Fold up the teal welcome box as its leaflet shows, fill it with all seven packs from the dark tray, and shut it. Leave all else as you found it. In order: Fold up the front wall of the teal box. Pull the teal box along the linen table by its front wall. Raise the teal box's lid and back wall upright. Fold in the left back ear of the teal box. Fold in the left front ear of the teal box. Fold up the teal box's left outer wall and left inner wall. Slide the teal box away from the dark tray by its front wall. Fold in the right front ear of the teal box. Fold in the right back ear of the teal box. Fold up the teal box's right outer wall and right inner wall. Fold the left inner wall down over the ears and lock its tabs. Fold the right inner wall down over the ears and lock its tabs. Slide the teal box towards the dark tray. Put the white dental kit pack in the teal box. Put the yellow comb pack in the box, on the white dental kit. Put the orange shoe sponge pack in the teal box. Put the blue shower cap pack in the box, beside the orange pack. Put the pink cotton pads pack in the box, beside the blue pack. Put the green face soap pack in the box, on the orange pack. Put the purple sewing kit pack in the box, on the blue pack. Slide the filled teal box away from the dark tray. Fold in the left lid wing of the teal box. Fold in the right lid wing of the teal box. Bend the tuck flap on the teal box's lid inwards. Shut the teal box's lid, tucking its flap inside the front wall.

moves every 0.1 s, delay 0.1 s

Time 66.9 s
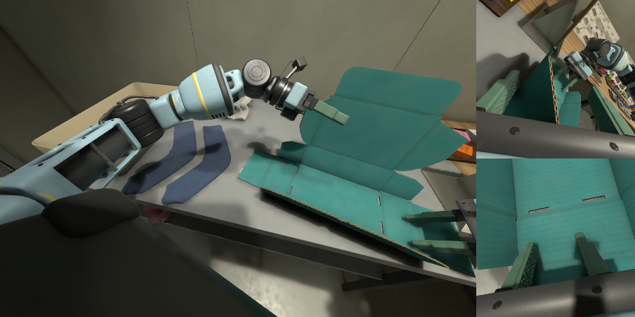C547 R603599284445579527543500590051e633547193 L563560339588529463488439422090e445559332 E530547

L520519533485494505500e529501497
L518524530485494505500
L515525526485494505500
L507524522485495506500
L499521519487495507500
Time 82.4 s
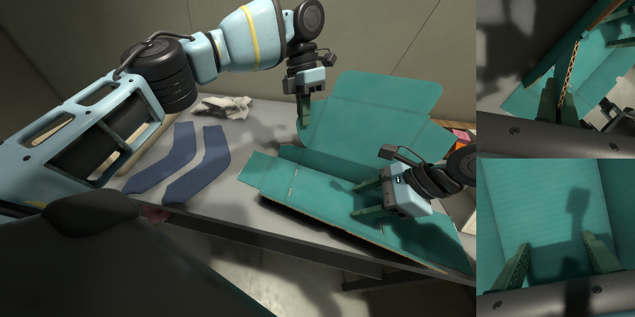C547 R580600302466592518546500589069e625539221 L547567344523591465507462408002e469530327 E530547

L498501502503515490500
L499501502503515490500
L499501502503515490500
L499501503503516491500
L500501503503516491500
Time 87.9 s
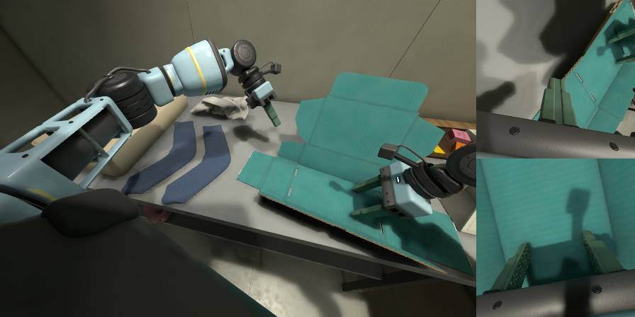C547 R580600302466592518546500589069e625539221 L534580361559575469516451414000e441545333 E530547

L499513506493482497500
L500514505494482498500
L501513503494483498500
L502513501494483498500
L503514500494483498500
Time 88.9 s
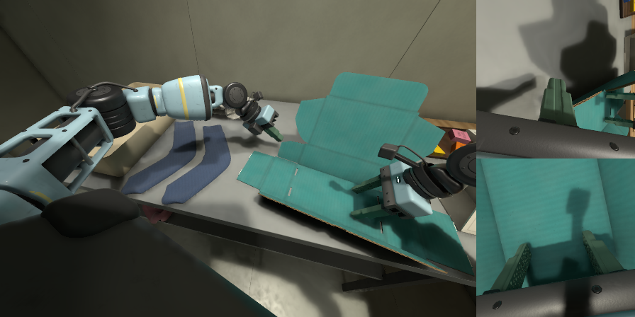C547 R580600302466592518546500589069e625539221 L541594358575565492551434444000e430550333 E530547

L510506495
hold
hold
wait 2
L497501492
L492501483
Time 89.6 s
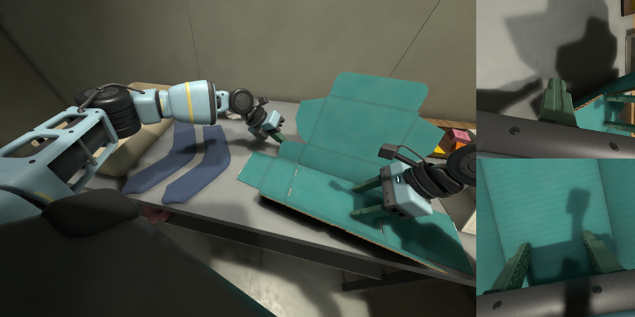C547 R580600302466592518546500589069e625539221 L544595356575565492551434444000e431551333 E530547

L489500478
L489500475e484491498
L492500472
L496499471
L503496473
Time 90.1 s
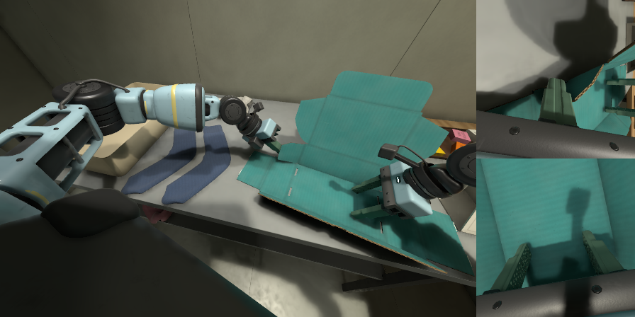C547 R580600302466592518546500589069e625539221 L538595342575565492551434444000e423547332 E530547

L510494475
L518495478
L524498482e523492504
L528501487
L529504493
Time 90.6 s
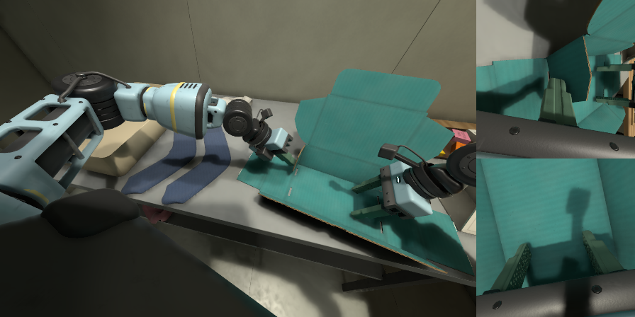C547 R580599302466592518546500589069e625539221 L546592330575565492551434444000e432542333 E530547

L525505498
L519505501
L511503502
L503501501
L490499501
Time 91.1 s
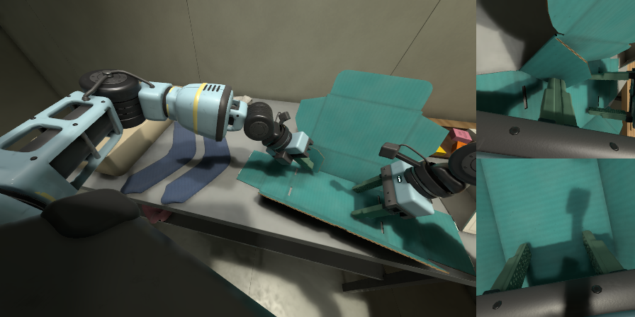C547 R580599302466592518546500589069e625539221 L556593329575565491551434444000e439543333 E530547

L479497502
L471497507e470496497
L466499511e466497496
L461501507
L457504499
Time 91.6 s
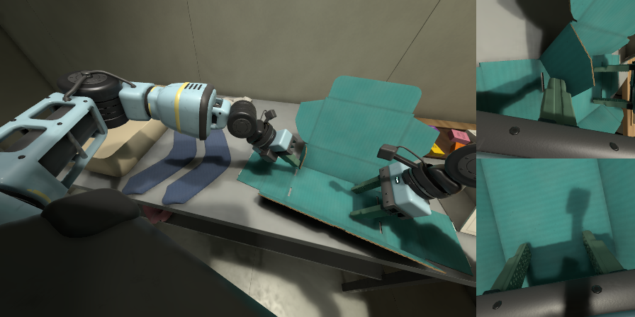C547 R580599302466592518546500589069e625539221 L541592331575565492551434444000e423543332 E530547

L456501491
L455503484499500501500
L463503481494499503500e466497486
L473502479489498506500
L482502479485497508500
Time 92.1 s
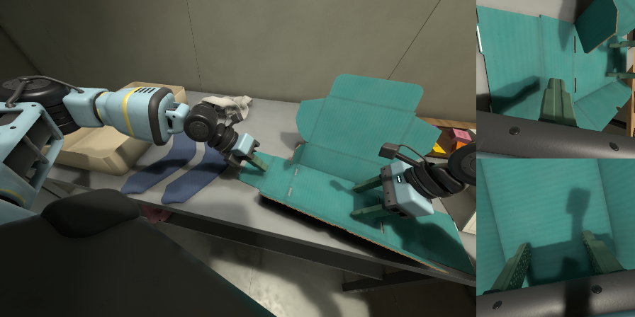C547 R580600302466592518546500589069e625539221 L519593324574566489553433449000e403543325 E530547

L488503480484497508500
L491502481484497508500
L491502481483497508500
L490501481483497508500
L491501481484497508500
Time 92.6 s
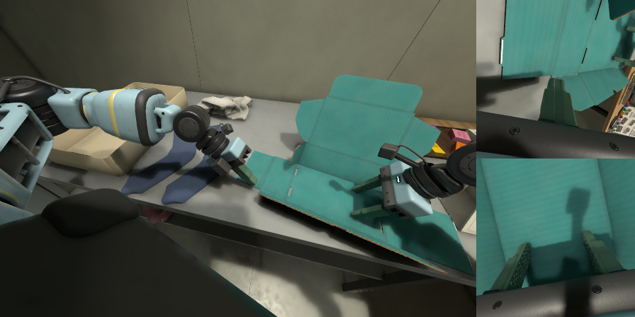C547 R580600302466592518546500589069e625539221 L513594314566571475564429470000e401543324 E530547

L493502481484497508500
L497502481485498507500e504499502
L510502484489498505500e516498507
L523503491494499503500e525499512
L525504506497500502500e527500512
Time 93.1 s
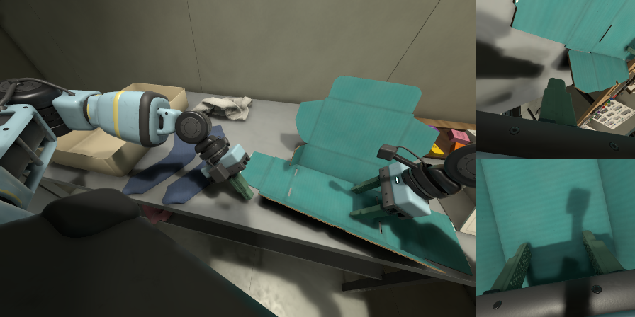C547 R580601302466592518546500589069e625540221 L513595303558570458574434494000e407544327 E530547

L522501520
L520499526
L521498526
L524495519
L528491512
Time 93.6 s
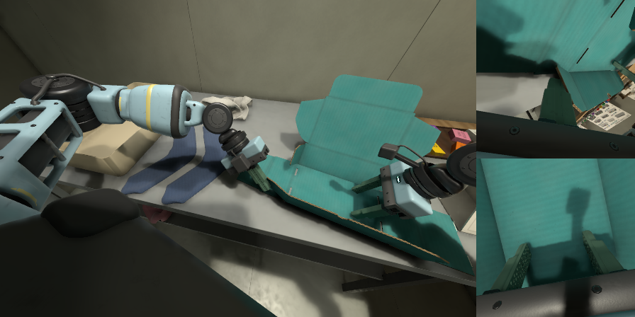C547 R580600302466592518546500589069e625539221 L524594313557570457575434494000e419544331 E530547

L531491503
L531494496e529493505
L528500488e526495503
L526504483e524497502
L520507482e520497502
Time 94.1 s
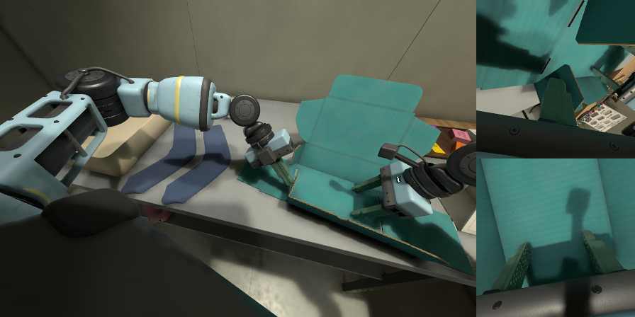C547 R580601302466592518546500589069e625539221 L539592311557570457575435494000e434543333 E530547

L513508485e514500501
L506504492
L501500500
L494499509
L487495518
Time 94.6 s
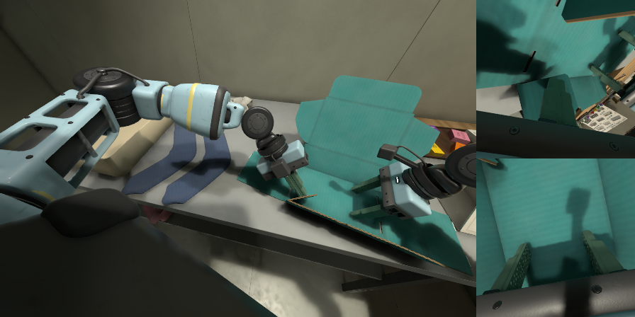C547 R580600302466592518546500589069e625539221 L544593306557570457575434494000e437542333 E530547

L477495522
L470498523
L468500529e471503496
L470499537e473502495
L472498540501501501500e482501496
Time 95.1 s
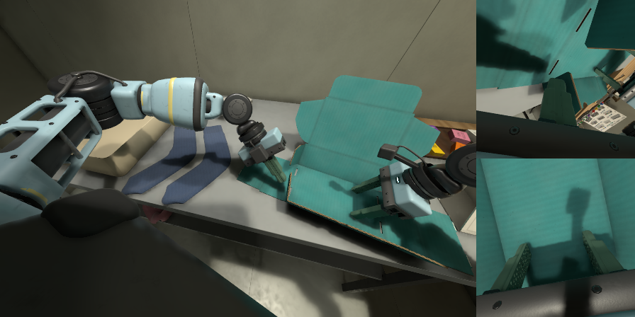C547 R580599302466592518546500589069e625539221 L529591319558570457575434494000e421543331 E530547

L476499538503501503500e489498497
L480502528506503508500e497493499
L484503519510504512500e505487501
L487504511512505513500e507484501
L488504509513505513500e509483501
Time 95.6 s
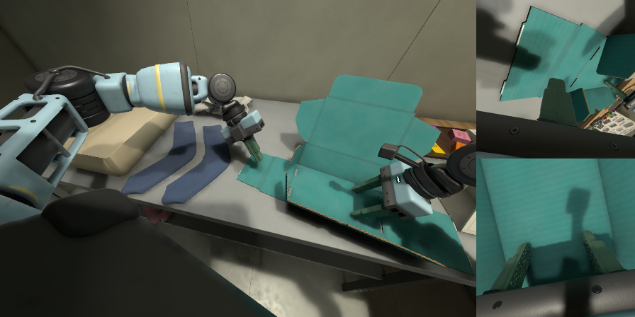C547 R580600302466592518546500589069e625539221 L518591334549579462581443486000e419541331 E530547

L489505507513505514500e511482501
L489504507512505514500
L489504507512505514500
L488504508512505514500
L489504507512505513500
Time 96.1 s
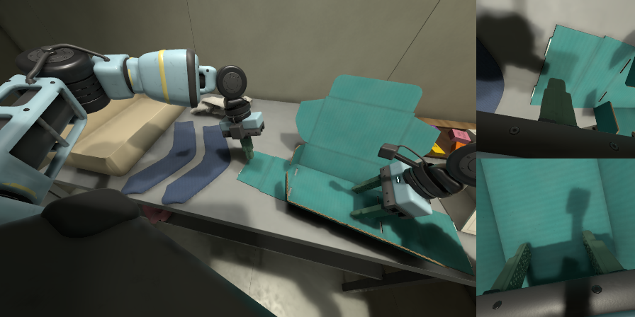C547 R580600302466592518546500589069e625539221 L510593338521596481590473466000e426531331 E530547

L489505507513505513500
L489504507512505513500
L490503507511504512500e514487499
L494503505507503508500
hold
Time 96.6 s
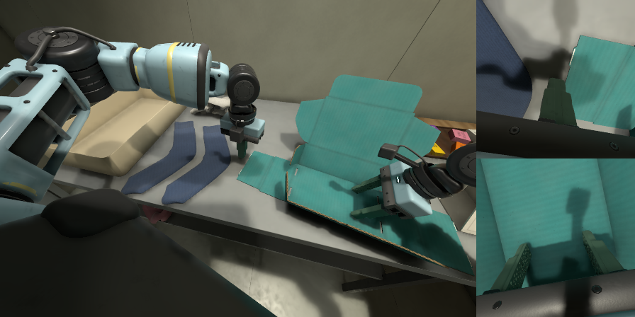C547 R580600302466592518546500589069e625539221 L504595341498600501589502455000e431525331 E530547

hold
hold
hold
L501501500
L501501499
hold
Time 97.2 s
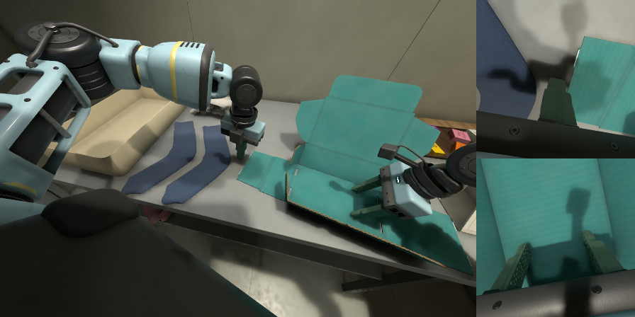C547 R580600302466592518546500589069e625539221 L504595341497600502589503455000e432525331 E530547

hold
hold
L503509500
L504516498
L504518498
L504514498
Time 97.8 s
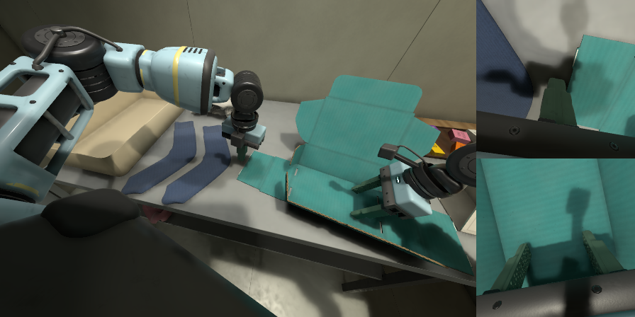C547 R580600302466592518546500589069e625539221 L505599340497600502589503455000e433528331 E530547

L505510498
L507506498
L510507496
L512507495
L510506496
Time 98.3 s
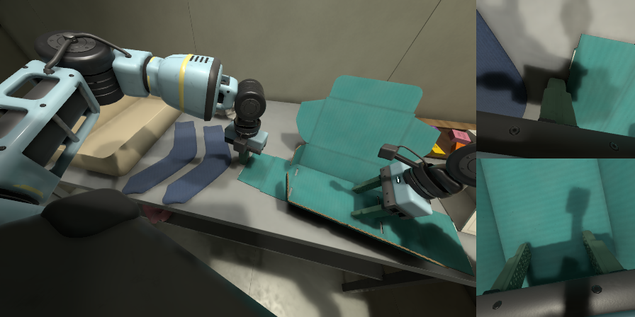C547 R580600302467593518546500589069e626539221 L507601339496600502589504455000e436529332 E530547

L508504497
L508503497
L508500497
L509493496498500496500
L510486496497500494500e494493498
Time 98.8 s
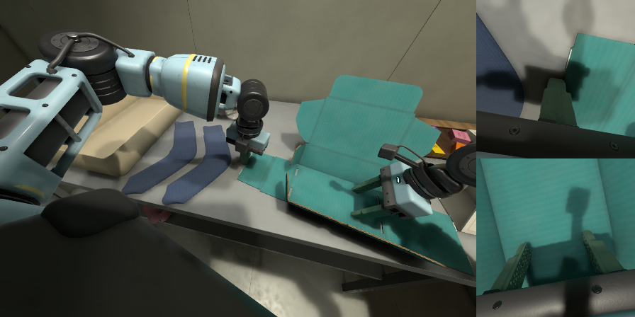C547 R580600302467593518546500589069e626539221 L507601339495600503589505455000e436528332 E530547

L512482495495501490500
L515482493493501486500
L517487492491501483500
L518494491490501482500
L519499490490501481500
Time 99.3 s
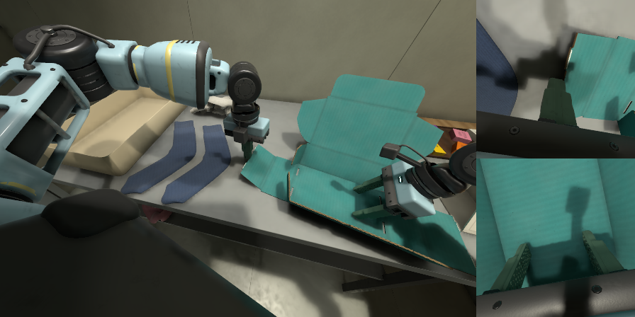C547 R581599302467593517546500589069e626539221 L511591337515599492588483456000e427528331 E530547

L521502489491501482500
L519496491493500488500
L517485493496500493500e502497500
L518480492e510488500
L520479491500500500500e517488501
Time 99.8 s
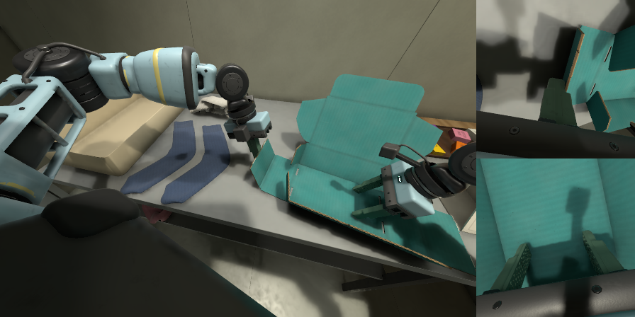C547 R580600302467593518546500589069e625539221 L519587332536591482582460459000e425531331 E530547

L524480489501500503500e526486501
L527481487503500505500
L529486486504500508500
L531490485505500510500
L533495484506500512500
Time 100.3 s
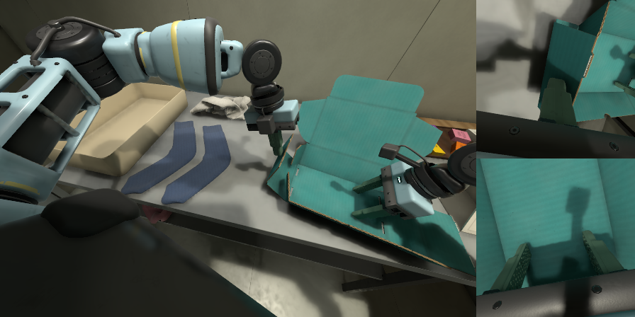C547 R580600302467593518546500589069e625539221 L531578327529594485584467458000e439524331 E530547

L532500484506500513500e556483487
L530506485506500513500e554487484
L528511486506501512500e551494483
L522514489505501510500
L514515493504500508500
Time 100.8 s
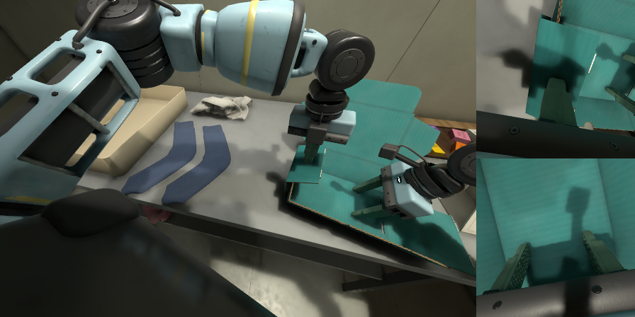C547 R580600302467593518546500589069e625539221 L548578318506600497589493455000e471517322 E530547

L506512497502500506500
hold
hold
hold
L489501505
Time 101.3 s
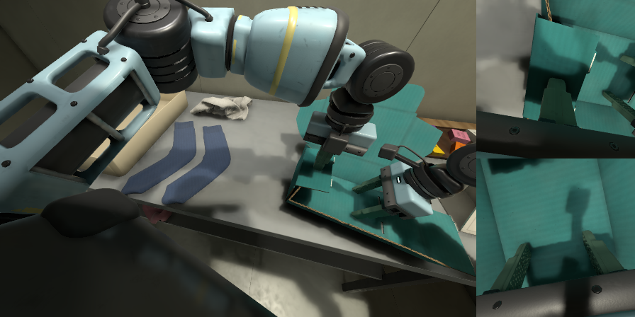C547 R580600302467593518546500589069e625539221 L552579317501600500589499455000e475517321 E530547

L480494510
L470489515
L465487519e465491509
L462491521e462493509
L462497521e462496508
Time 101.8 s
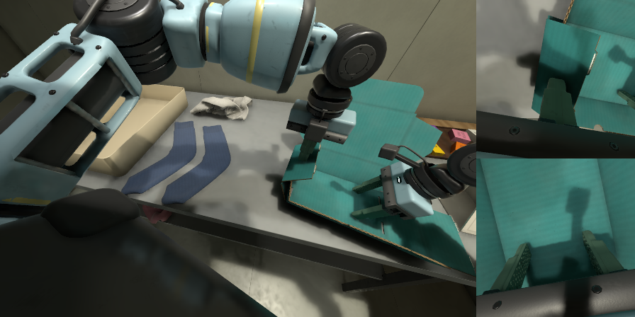C547 R581600302467593518546500589069e625539221 L538574323501600500589499455000e460514325 E530547

L464493520
R498512500 L469485518
R498502499 L479482513
R498490498500500499500 L488484508
R500474491501501494500 L495490503
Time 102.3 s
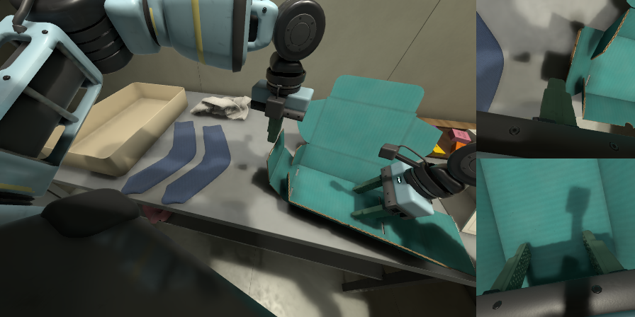C547 R580599301467593517546500589070e625538220 L522567331500600500589500455000e445511326 E530547

R503462482503501487500e501469487
R503461476503501483500
R500466474503501482475
R492476471504501482500
R483486468506502482500
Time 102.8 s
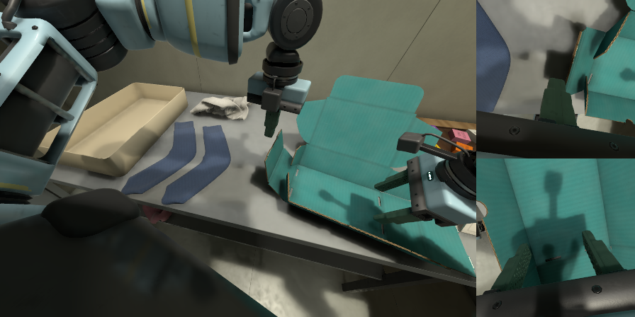C547 R580583292489597522546485588062e626526214 L521566331500600500589500455000e445511326 E530547

R477498467506503484500e493479500
R475508471506503486500
R486520487504502492500
R498527502501500497495
R504527508
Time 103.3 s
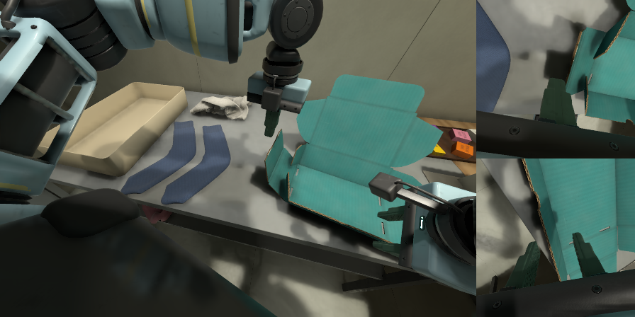C547 R571584278516593532542464583045e623519217 L522565331500600500589500455000e446511326 E530547

R503521507
R501511504
hold
hold
R501500500500500500460
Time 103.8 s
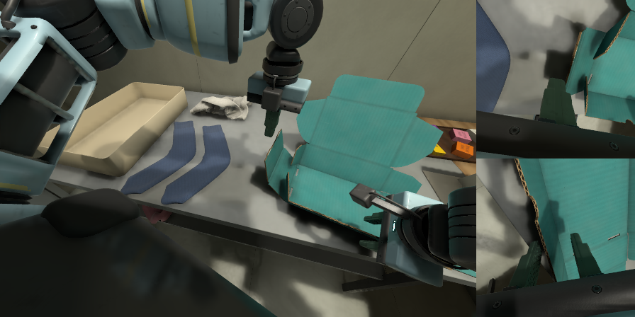C547 R571591281516593532542464583040e623522219 L521565331500600500589500455000e445511326 E530547

hold
R500500500
hold
hold
hold
